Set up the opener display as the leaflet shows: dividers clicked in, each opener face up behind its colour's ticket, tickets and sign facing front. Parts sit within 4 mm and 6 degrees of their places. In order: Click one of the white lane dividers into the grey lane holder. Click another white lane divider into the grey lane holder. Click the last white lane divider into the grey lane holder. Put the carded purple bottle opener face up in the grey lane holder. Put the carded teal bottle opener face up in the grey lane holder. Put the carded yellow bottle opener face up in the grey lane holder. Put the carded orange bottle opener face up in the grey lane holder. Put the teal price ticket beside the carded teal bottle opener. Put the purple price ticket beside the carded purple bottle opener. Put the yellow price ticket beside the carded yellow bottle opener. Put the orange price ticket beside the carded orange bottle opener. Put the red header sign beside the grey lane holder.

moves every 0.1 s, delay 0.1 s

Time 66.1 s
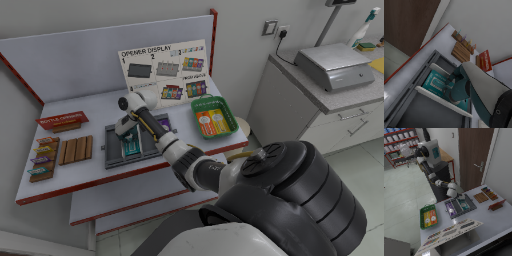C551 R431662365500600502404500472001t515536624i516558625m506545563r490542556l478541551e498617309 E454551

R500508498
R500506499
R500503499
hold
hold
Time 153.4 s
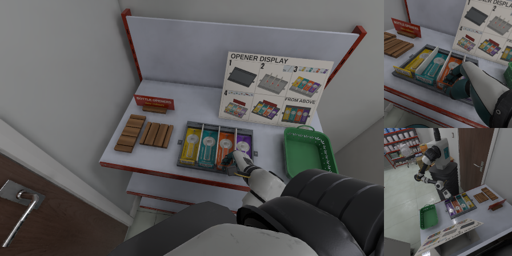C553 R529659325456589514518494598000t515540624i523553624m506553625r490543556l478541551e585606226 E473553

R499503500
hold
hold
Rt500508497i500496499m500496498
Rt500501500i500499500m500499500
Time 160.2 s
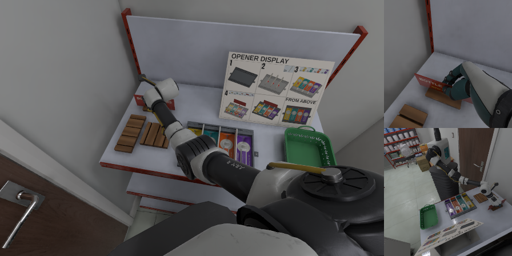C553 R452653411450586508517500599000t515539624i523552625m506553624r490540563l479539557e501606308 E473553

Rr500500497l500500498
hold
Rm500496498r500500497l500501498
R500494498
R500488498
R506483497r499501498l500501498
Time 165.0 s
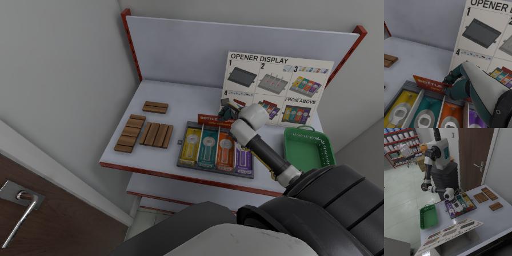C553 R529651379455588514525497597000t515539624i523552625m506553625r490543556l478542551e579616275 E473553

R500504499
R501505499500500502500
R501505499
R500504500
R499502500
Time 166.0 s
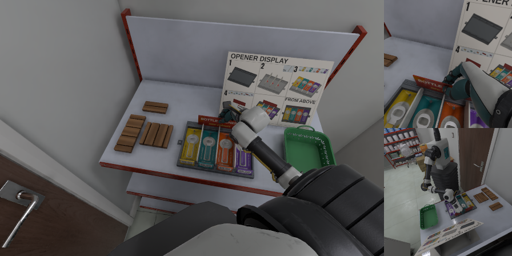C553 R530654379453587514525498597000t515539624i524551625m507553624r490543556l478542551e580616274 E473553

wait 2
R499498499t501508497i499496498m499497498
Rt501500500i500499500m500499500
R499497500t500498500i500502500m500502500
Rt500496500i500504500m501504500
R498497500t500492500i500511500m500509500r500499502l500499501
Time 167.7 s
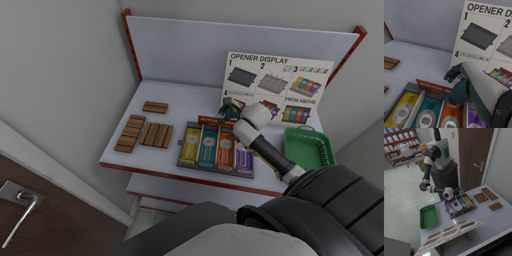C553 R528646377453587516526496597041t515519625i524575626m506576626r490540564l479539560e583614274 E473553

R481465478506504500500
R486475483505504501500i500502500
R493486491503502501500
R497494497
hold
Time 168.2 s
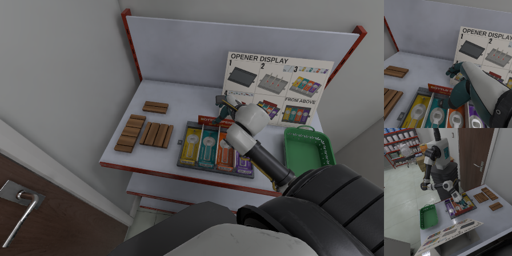C553 R522632370454585526531488594070t515504624i524589626m506589626r490540566l479539560e581617269 E473553

hold
hold
hold
hold
R498499499
R497499499
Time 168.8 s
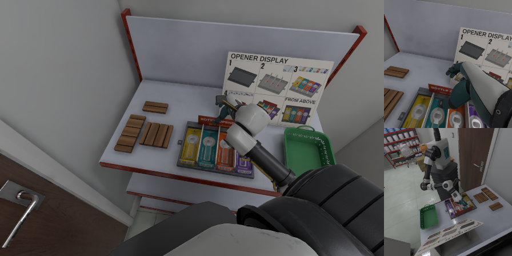C553 R522632370454585526531488594070t515504624i524589626m506589626r490540566l479539560e581617269 E473553

hold
hold
hold
hold
hold
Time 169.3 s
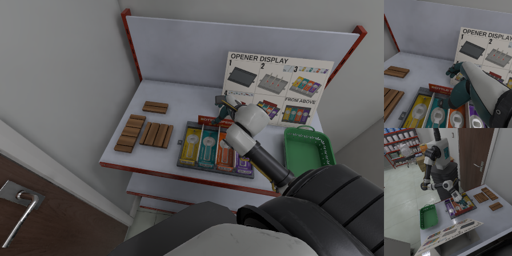C553 R522632369454585526531488594070t515504624i524589626m506589626r490540566l479539560e580617269 E473553

hold
hold
hold
hold
hold
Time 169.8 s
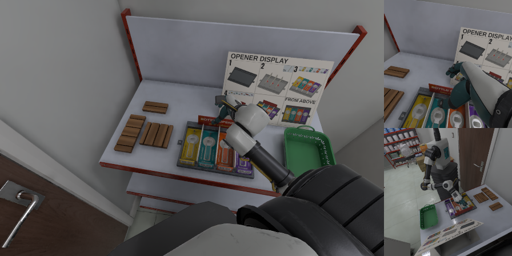C553 R522632369454585526531488594070t515504624i524589626m506589626r490540566l479539560e580617269 E473553

done
